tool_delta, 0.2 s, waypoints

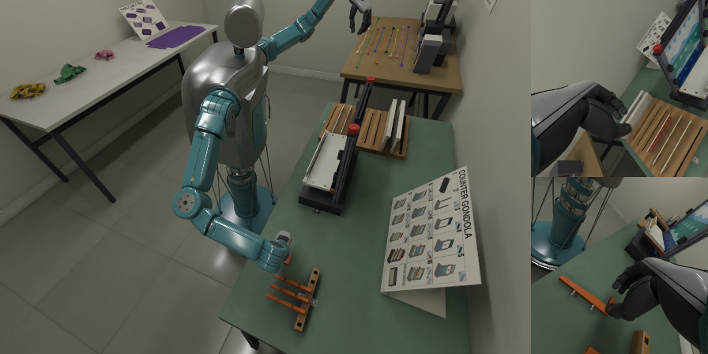R 16 813 380, 2 100 0, 40 -1 92, 30, tips 16 24 124, 24 69 126, 7 69 125. L 385 378 1203, 0 100 0, -72 0 70, 18, tips 15 -31 124, 24 -63 126, 6 -63 125. Base. Camera 1600, -4 74 67, 100 5 0

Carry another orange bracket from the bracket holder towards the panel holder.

R501495507501502500501t500501500i500499500m500500500 L500500500500500500501t500500500i500500500m500500500 B500500500
